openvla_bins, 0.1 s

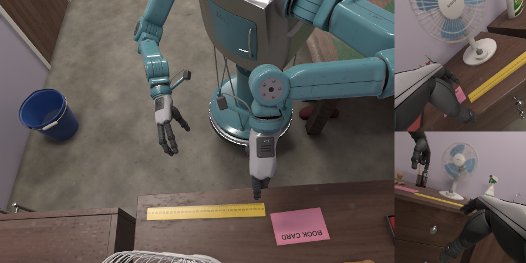R -50 22 820, 47 79 38, -30 55 -78, 96, tips 15 -12 123, 21 106 124, 4 107 125. L 129 101 621, 5 49 87, -3 -87 49, 53, tips 15 0 125, 15 -93 126, 6 -43 74. Camera 930, -11 -48 -87

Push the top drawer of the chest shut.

done
